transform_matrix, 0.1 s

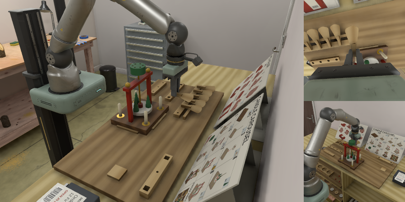R 604 41 990, 0 3 -100, -9 -100 -4, 10. Base. Camera 903 -687 1381, -42 77 -48, 88 48 -1
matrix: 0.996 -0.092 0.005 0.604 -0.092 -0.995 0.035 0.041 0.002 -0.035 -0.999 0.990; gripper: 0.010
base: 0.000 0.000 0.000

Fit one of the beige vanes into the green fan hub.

matrix: 0.984 -0.178 -0.003 0.586 -0.177 -0.984 0.033 0.024 -0.009 -0.032 -0.999 1.033; gripper: 0.000
